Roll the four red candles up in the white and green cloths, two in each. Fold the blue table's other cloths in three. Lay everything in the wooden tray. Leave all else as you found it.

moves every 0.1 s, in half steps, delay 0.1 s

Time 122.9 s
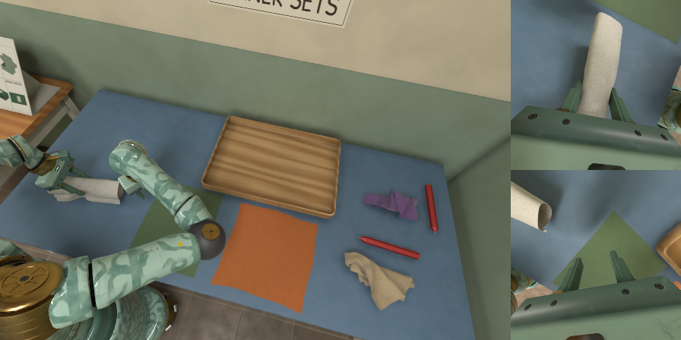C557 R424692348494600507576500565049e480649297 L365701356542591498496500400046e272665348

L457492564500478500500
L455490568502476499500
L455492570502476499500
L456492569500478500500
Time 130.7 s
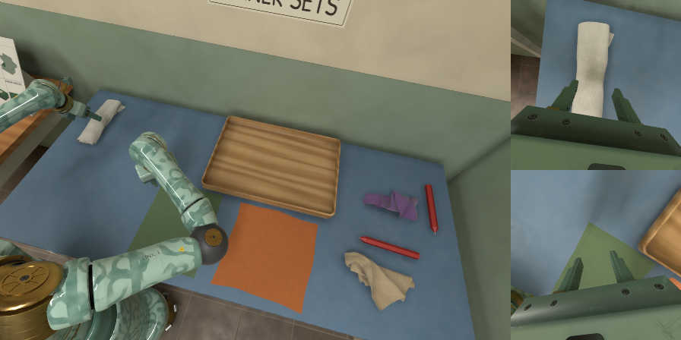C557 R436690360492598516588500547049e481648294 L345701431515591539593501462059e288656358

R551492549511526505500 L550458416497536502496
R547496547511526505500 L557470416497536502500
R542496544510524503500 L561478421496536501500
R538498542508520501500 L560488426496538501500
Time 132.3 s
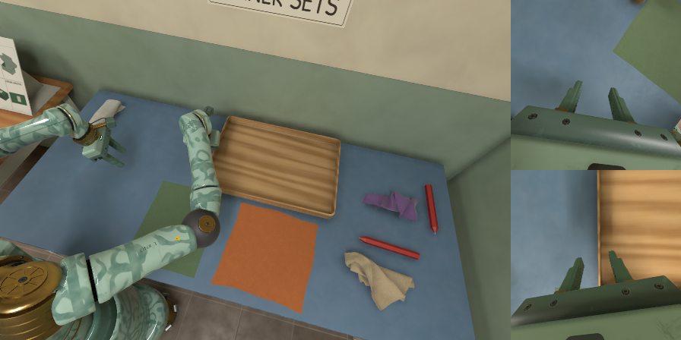C557 R468689395503593537600499494046e475649304 L398691375535594504508501400049e311657357

R523498528507514500500 L581498448500536503500
R520498527506516501500 L582498450498536501500
R516498525504516499500 L578498455500534500497
R509498518504512499500 L566500464500528500500
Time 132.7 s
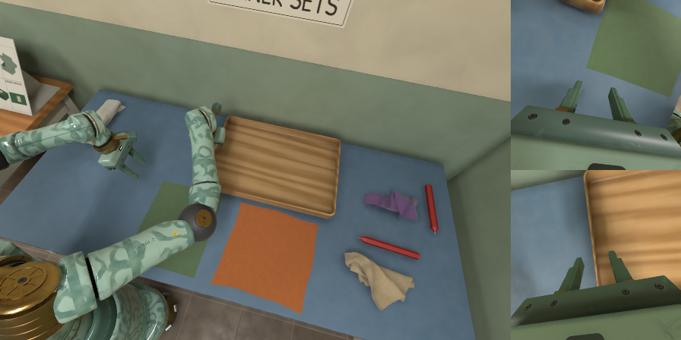C557 R472688401507591540599500483046e473648308 L416691364533594493481500402048e328654352

R508498511504508499500 L548498474500520500500
L527498485502510499500
hold
hold
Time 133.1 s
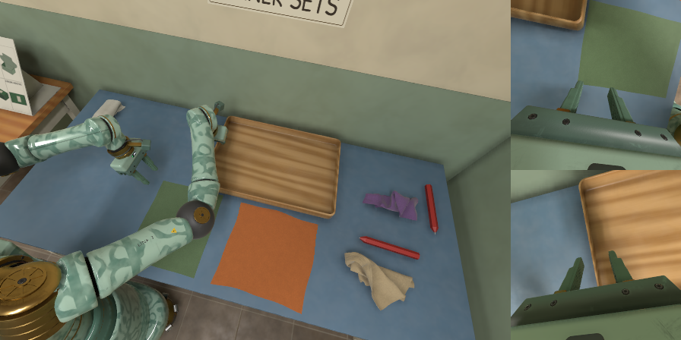C557 R473688402508591541598500480046e472648309 L422691361532594491472500404046e335652350

L498498501500500500500
hold
hold
hold
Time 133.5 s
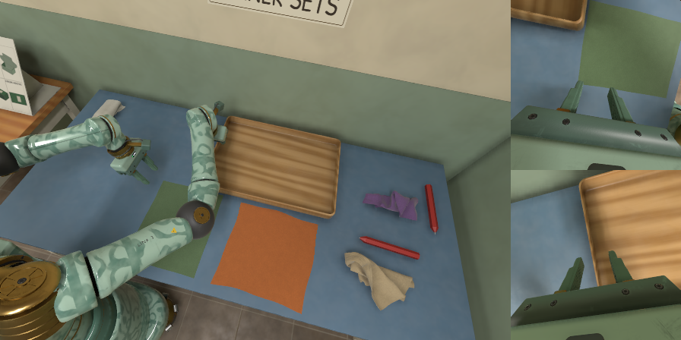C557 R473688402508591541598500480046e472648308 L422691361533594491472500404046e335652350

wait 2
B500499500
B500497500
R500498500 B500493500
B500488500
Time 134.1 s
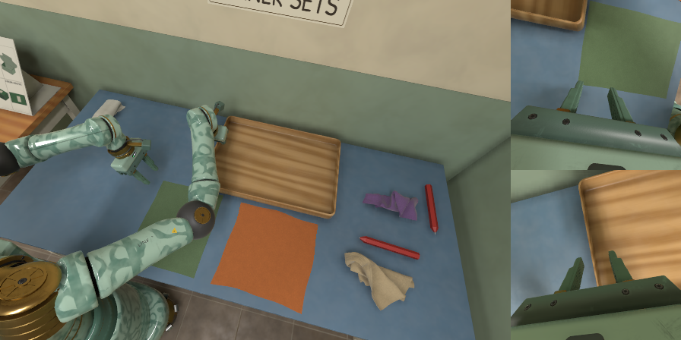C557 R475688402508591541598500480046e473648308 L423691361533594491472500404046e337652349

B500484500
B500481500
B500477499
B499473499
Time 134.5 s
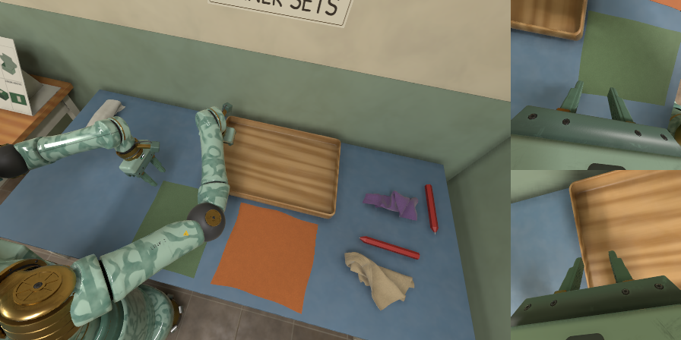C557 R481688401508591541598500480046e479648307 L430691359533594491472500404046e342652348

B499470500
B500467500
B500463499
B500460499
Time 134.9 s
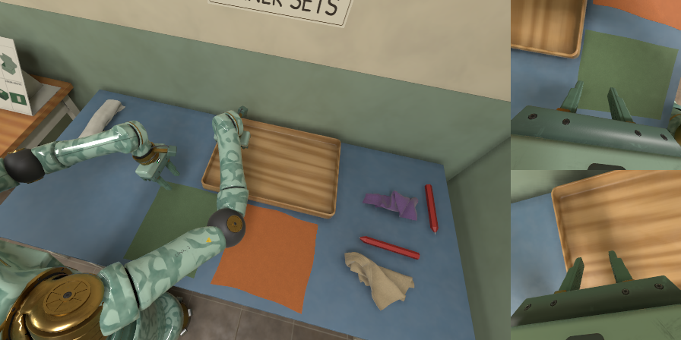C557 R497688397508591541598500480046e495648303 L445691355533594490471500404046e359652344

B500457499
B499454499
B499452499
B500450499
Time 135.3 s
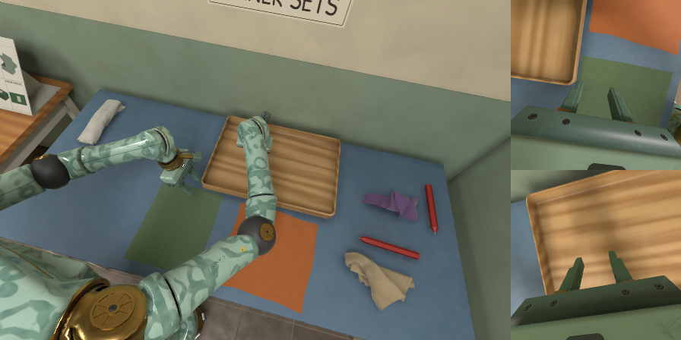C557 R516688392508591541598500479046e514648298 L465691350532594490471500404046e378652340

B500447499
B499445500
B499444499
B499442499
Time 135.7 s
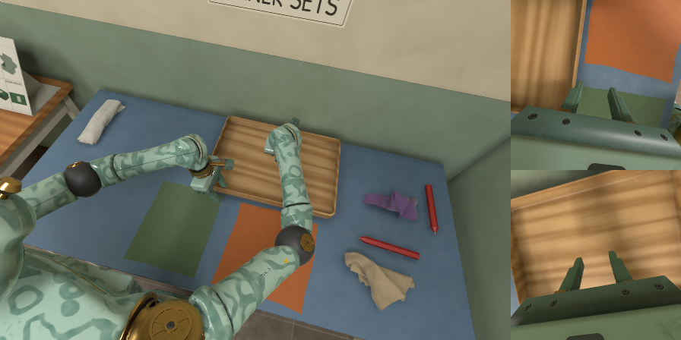C557 R539688386508591541598500479046e537648292 L488691345532594490471500404046e401652334

B500441499
B500440499
B499440499
B499439499
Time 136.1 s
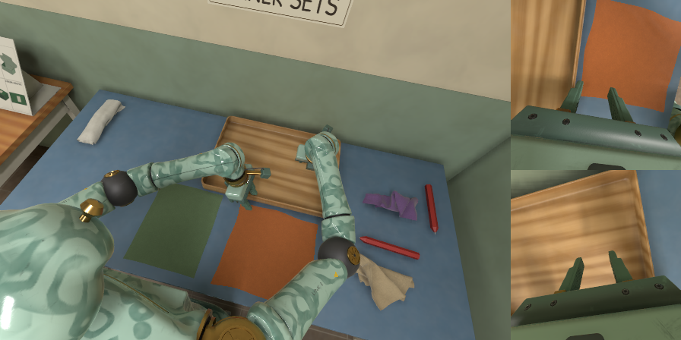C557 R565688380509591541598500479046e562648286 L513691339532594490471500404046e426652328

B499439499
B500439499
B500439499
B499440499
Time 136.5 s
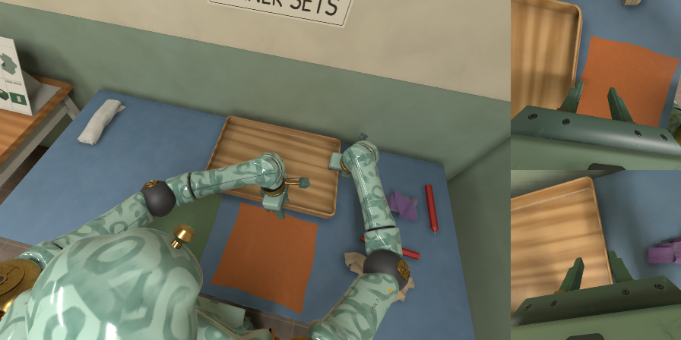C557 R591688373509591541598500479046e588648279 L539691332532594490470500404046e452652322

B499441499
B499442499
B500443499
B500445499
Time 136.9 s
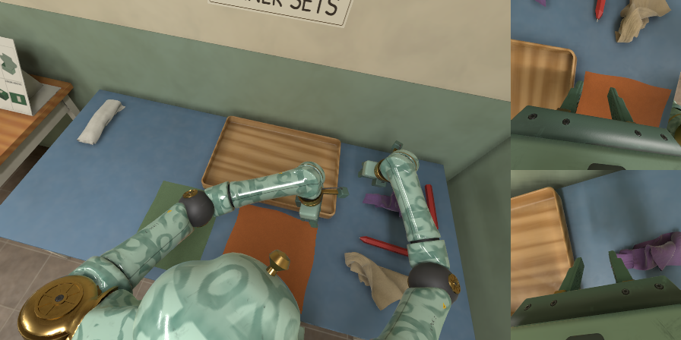C557 R616688366509591541598500478046e613648272 L564691326532594490470500405046e477652316

B500447499
B499449499
B499451499
B500454499
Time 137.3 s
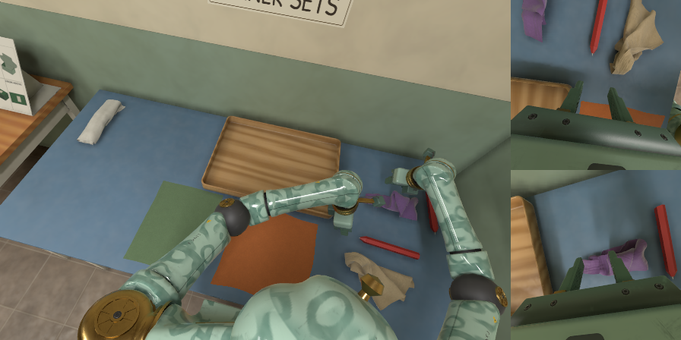C557 R635688361509591541598500478046e629648268 L583691321532594490470500405046e494652312

B500457499
B500459500
B499462500
B499466499
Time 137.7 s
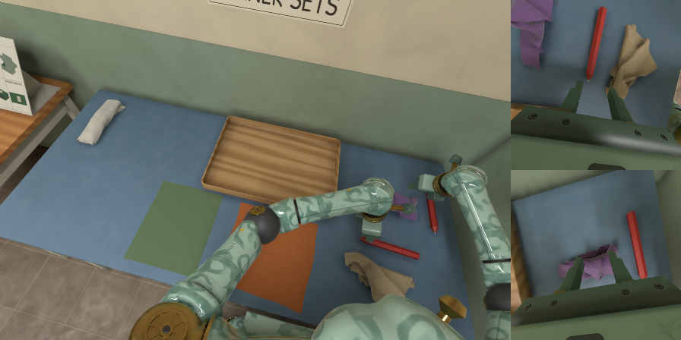C557 R655688356509591541598500478046e652648262 L603691315532594490470500405046e516652306

B500469499
B500472500
B500476500
B500480499
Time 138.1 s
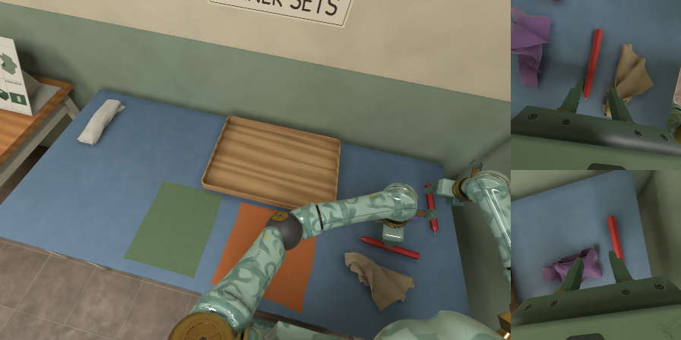C557 R668688353509591541597500478046e664648259 L616691312532594490470500405046e528652303

B500484499
B500488500
B500492500
B500495500
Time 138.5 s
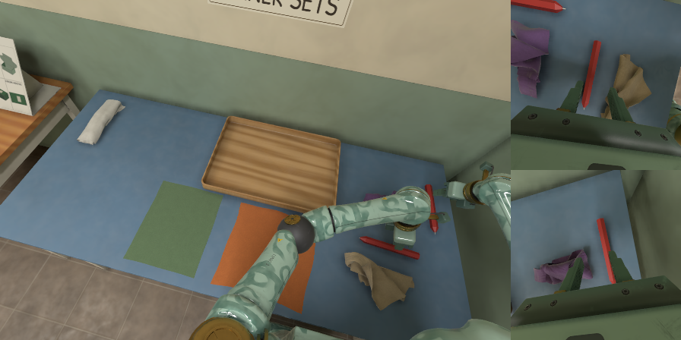C557 R673688351509591541597500478046e669648257 L621691311532594490469500405046e534652302

hold
hold
hold
R506508501 L503508500
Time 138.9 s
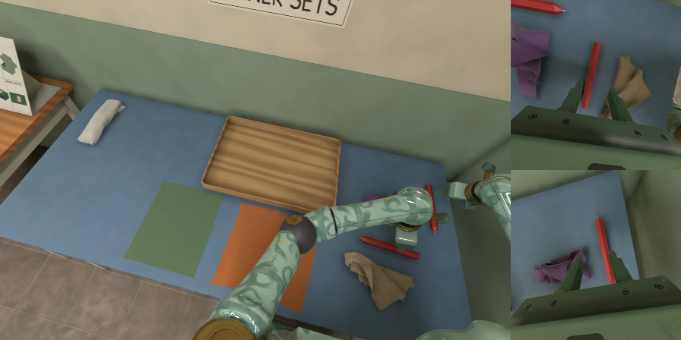C557 R673688351509591541597500478046e670648257 L621691311532594490469500405046e534652302

R512520503 L511520502
R518534507 L517532503
R522542509 L518540504
R522548509 L515546504
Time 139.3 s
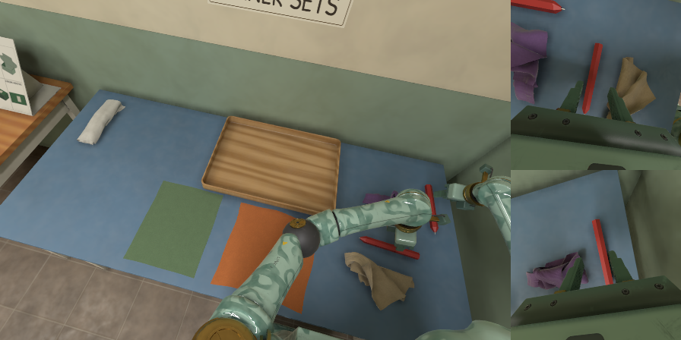C557 R677695353509591541597500477046e668650259 L624698311532594490469500405046e537653299

R516548508 L512548503
R509548506 L511546502
R504550505 L507548500
R501552502 L506550498
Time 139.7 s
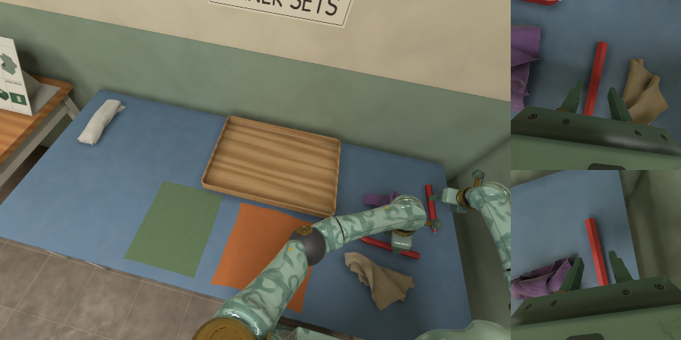C557 R680706355509591541597500477046e664653261 L627708312532594489469500405046e541655295

R498550501 L503550500
R500540500 L502540499
R500528500499498498500 L502528499
R500514497 L500514500
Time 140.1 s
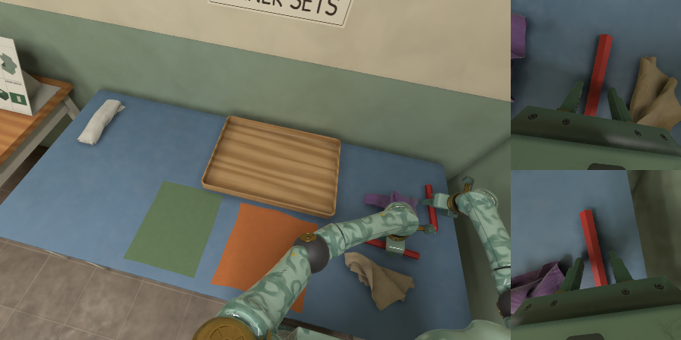C557 R680715355509591541598500478046e661656262 L627717312532594489469500405046e543657292

L500504500
hold
hold
R500500500500500500496 L499498498499500498496
hold
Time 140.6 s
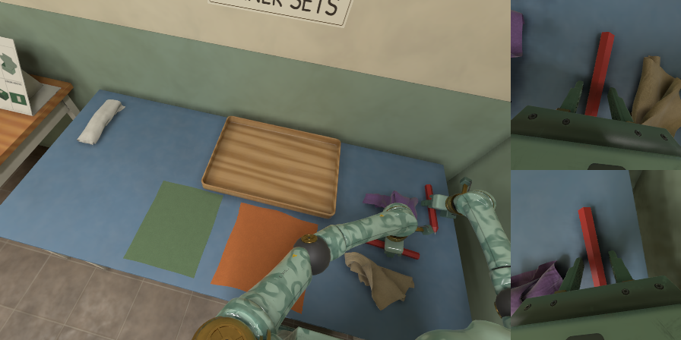C557 R680715355510591541598500478047e660656262 L627718312532594489469500405045e543658291

L500500500500500500496
L500500500
L500498500502500499496
R500500500502500499496
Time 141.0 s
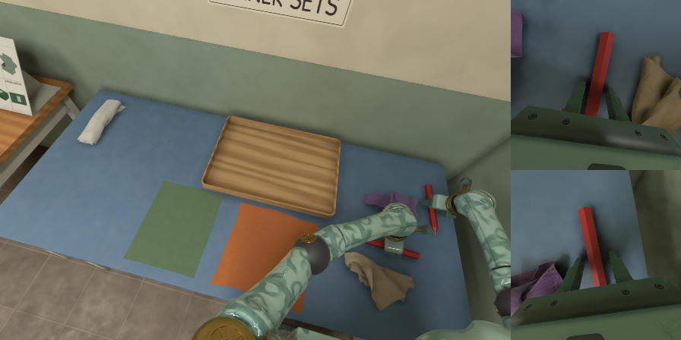C557 R680715355509591541598500478042e660656263 L627718312533594489469500405034e542658291

L499500498500500500496
R499500498500500500496
L500498500500500500496
R500500500500500500496 L500498500
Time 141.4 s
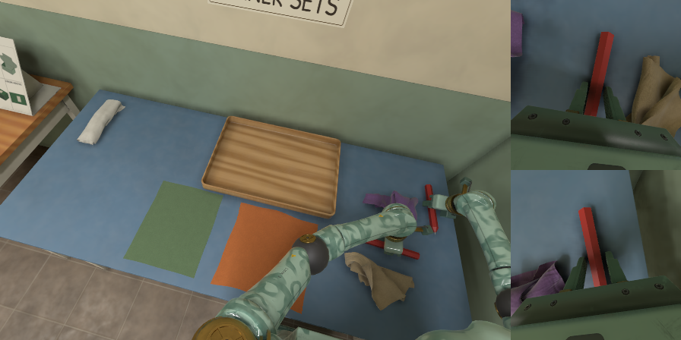C557 R680715355509590541598500478036e661656262 L627718311533594490469500405030e542658291

L500498500500500500496
R500500500500500500496
L500500500500500500496
R500500500500500500496
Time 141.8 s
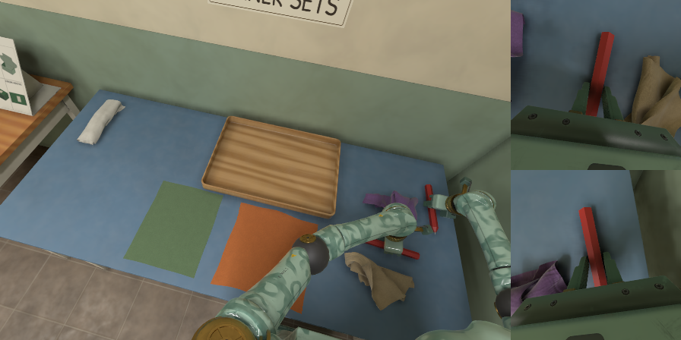C557 R680715355509591541598500478028e661656262 L627718312533594489469500405024e542658291

L499500498500500500496
R502500499500502500496
hold
R500500500499500498496
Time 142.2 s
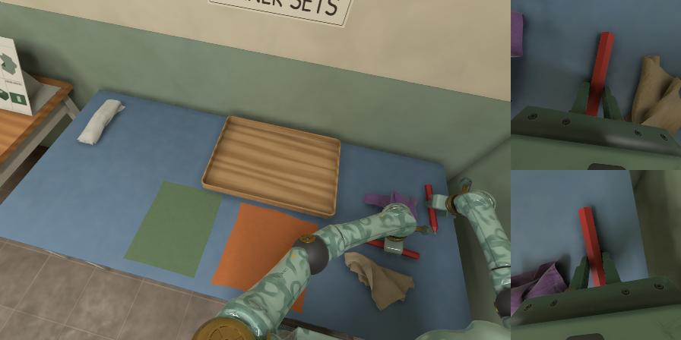C557 R680715355509591541597500478024e660656262 L627718312533594490469500405024e542658292

hold
hold
hold
R499486498 L500486500
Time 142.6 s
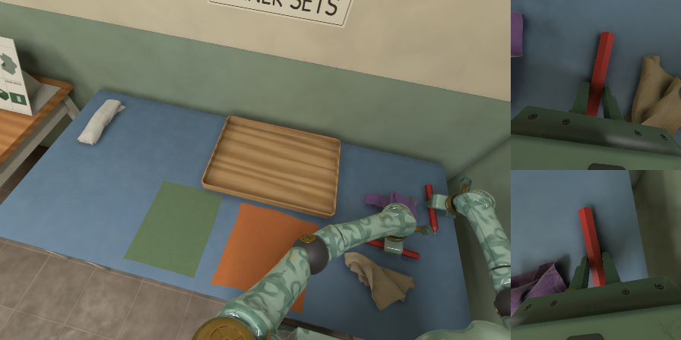C557 R680715355510591541597500478024e660656263 L627718312533594490469500405024e542658292

R500470497 L500470500
R500452497 L499454498
R498442494 L496444498
R494440492 L491440502
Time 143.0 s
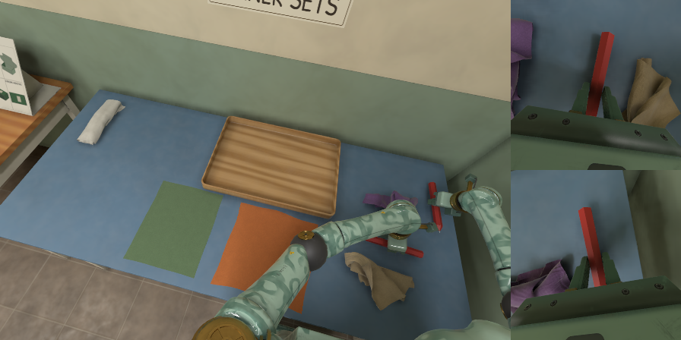C557 R680707354510591541598499478024e664654261 L627709312533594490469500405024e540656294

R492444489 L485444503
R483446487501500502500 L478448507
R474448485 L470450510
R464452482e520486483 L461454514
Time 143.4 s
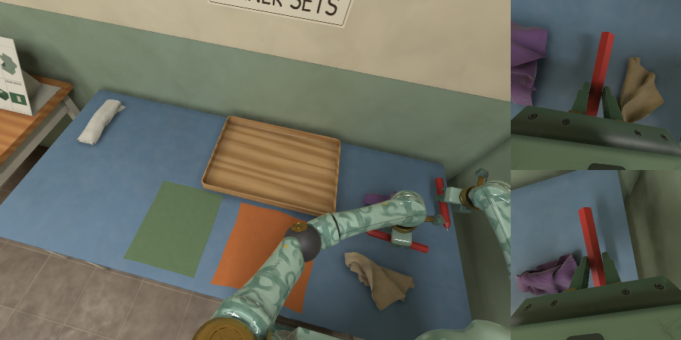C557 R676695352509591541597500478024e668652257 L623698314533594490469501405024e536654299

R460458482500500500500 L453458517
R464466484 L457466516
R472476486500500500500 L468478514
R486488491 L483488507
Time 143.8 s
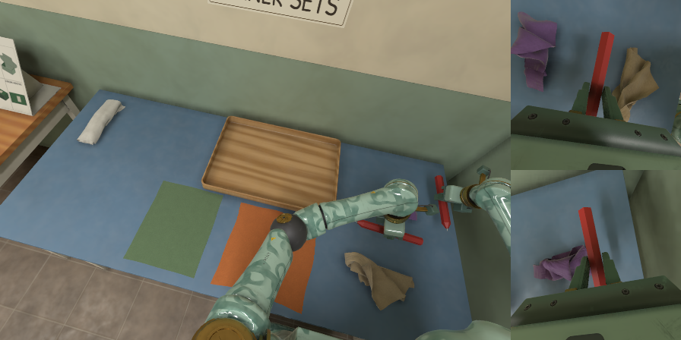C557 R669688348510591541597500478024e671650255 L614691317533594490469500405024e528653304

R495496496
hold
hold
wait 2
B500504500
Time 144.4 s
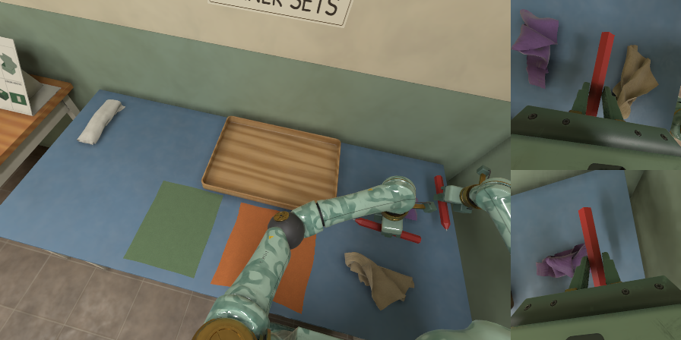C557 R668688348509591541597500478024e671649254 L614690318533594490469500405024e527653304

B500510500
B500518500
B500526500
B499534500
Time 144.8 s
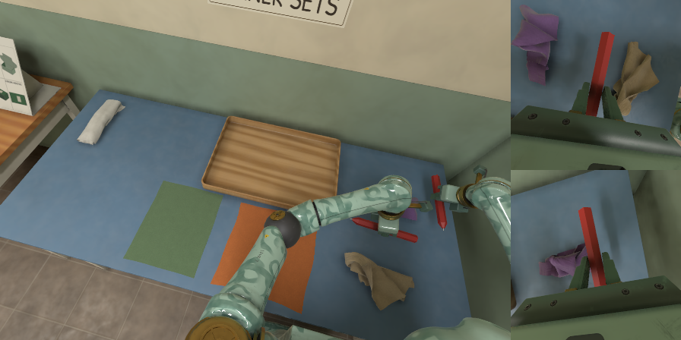C557 R663688349509591541597500478024e664650256 L609691319533594490469500405024e521653306

B499541500
L496498498 B499547501
B500552501
B500557500
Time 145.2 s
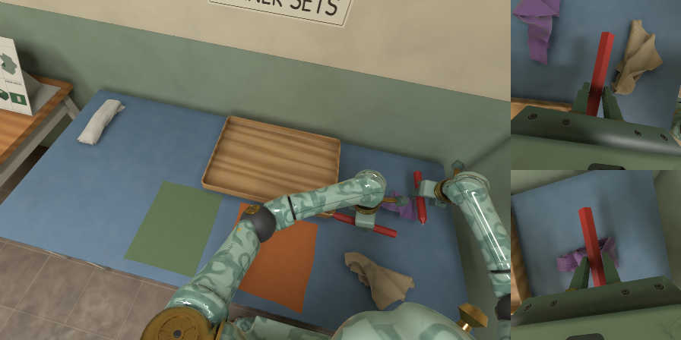C557 R645688353509591541598500478024e645650261 L590691323533594490470500405024e501653311

B499562500
B499566500
B499569501
B499570501
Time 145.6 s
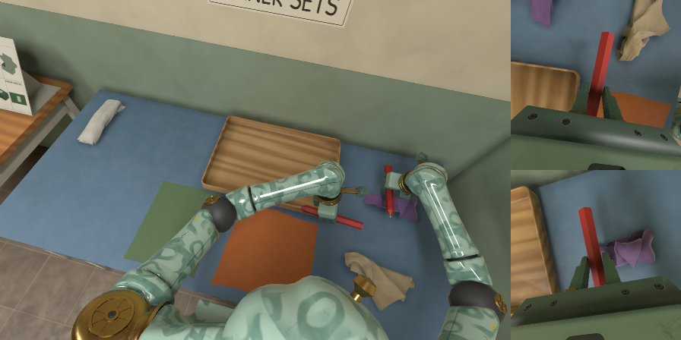C557 R618688360509591541598500478024e618649267 L564690329533594490470500405024e474653317

B499571500
B499572500
B499572500
B499571501
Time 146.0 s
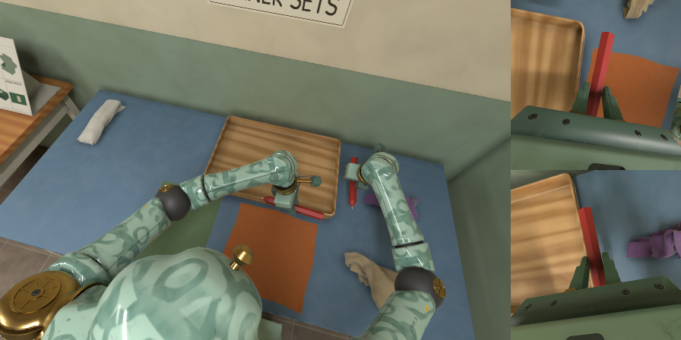C557 R588688367509591541598500478024e587650274 L533691337533594490470500405024e443653324

B499568501
B499565500
B499561500
B499557500
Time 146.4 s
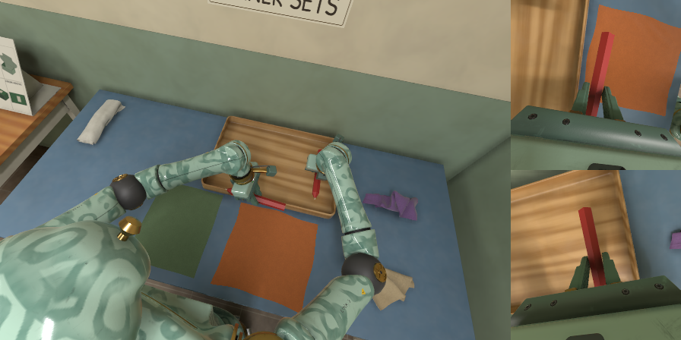C557 R559688374509591541598500478024e560650281 L505691343533594490470500405024e416653330

B500551501
B500545501
B499539500
B499533500
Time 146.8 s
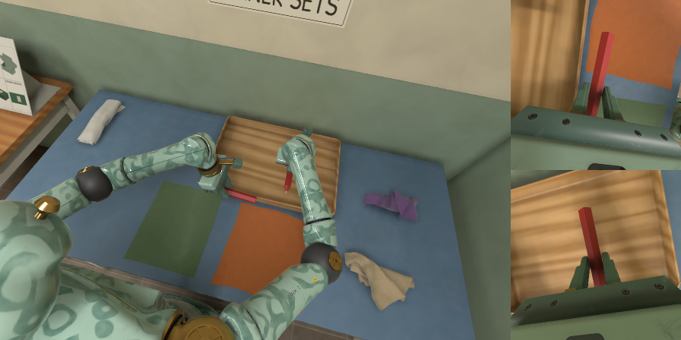C557 R538688379509591541598500478024e540650286 L484691348533594490470500405024e396653335

B500525500
B500517500
B500510500
hold
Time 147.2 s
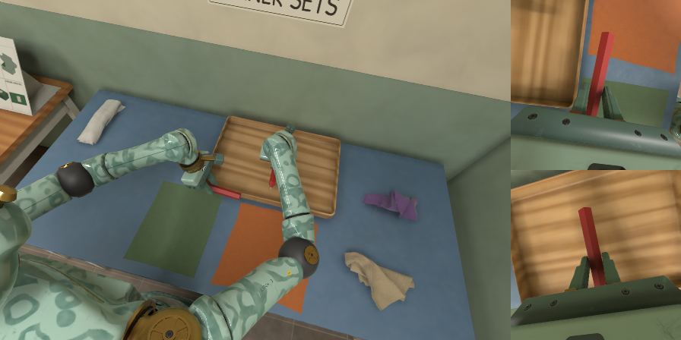C557 R529688381509591541598500478024e532650288 L474691350533594490470500405024e388653337

hold
hold
hold
hold
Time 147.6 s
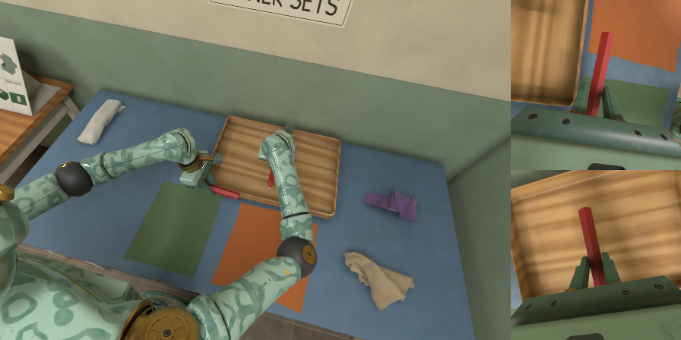C557 R529688381509591541598500478024e532650288 L474691350533594490470500405024e388653337

R492498493500492500500 L485500506
R485498486500484500500 L466502515
R477498479500474500500 L448504523500498500500
R469498475500466500500 L435508533
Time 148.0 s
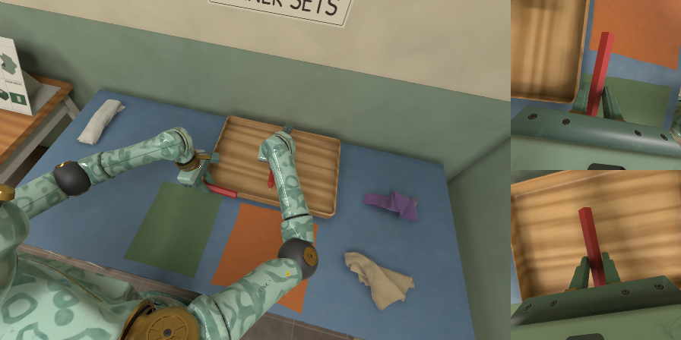C557 R526688379506591542599500486024e534650285 L470691353533594490470500405024e382655339

R468498474500464500500 L433510537500498500500
R467500472500464500500 L436512535500498500500
R465500473501462502500 L439514535
R464500472500462503500 L443514537500498500500
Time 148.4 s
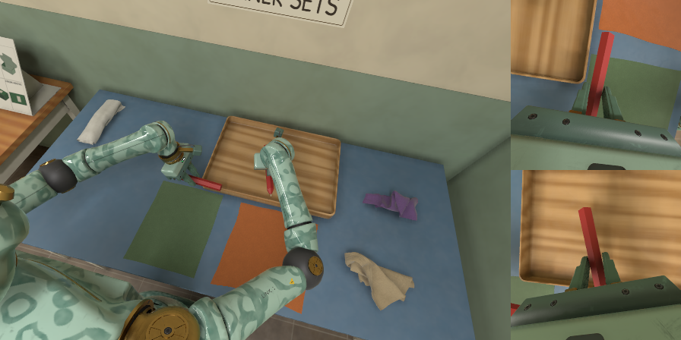C557 R519688374495590542599499513024e536651280 L456694360533594491472501404024e370658341

R463500473498464501500 L447514536500496500500
R464500474500464500500 L450516534
R463500473500464500500 L451516538501498502500
R461502474500464500500 L451518541501496502500
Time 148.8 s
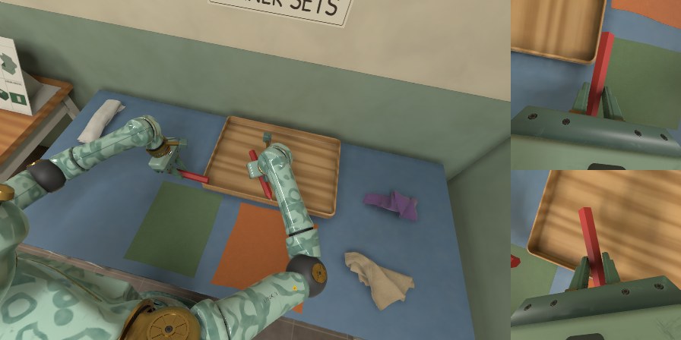C557 R512689368483590539592500540024e537652277 L444697369533594491474500404024e362659342

R459502475500462500500 L455522543
R457502475498462501500 L458524544500498500500
R458502474498464501500 L461524538500498500500
R458504474500464500500 L468526534500496500500
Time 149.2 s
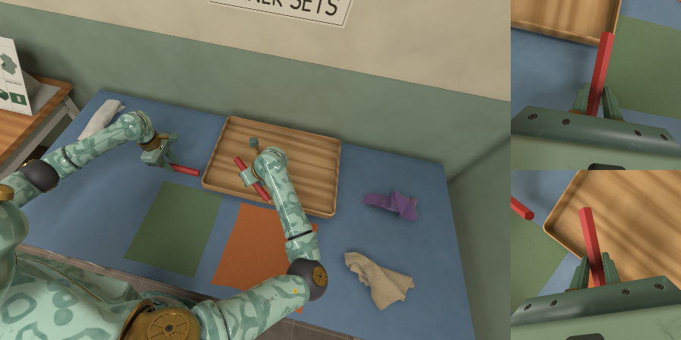C557 R503689363473591533577500564024e537653277 L435702378533594492475500403024e358660341

R461504474500464500500 L476530525
R463504473500462500500 L485532516
R464504472500462500500 L492536509
R467504472498464501500 L496538505
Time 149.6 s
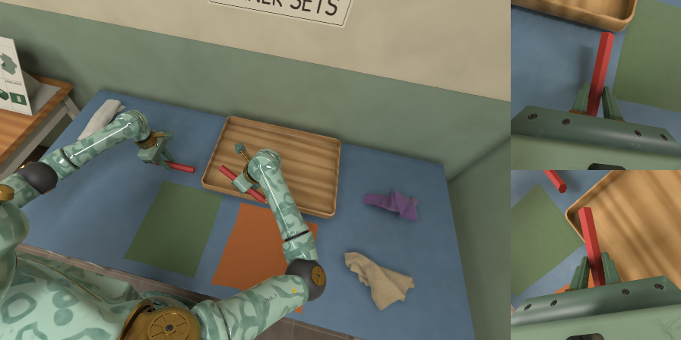C557 R494691357465591524557499582024e537654277 L430709383533594492477500403024e358662340

R475504476498472501500 L498534504
R483502483500480500500 L498524501
R491500492500490500500
L499502498
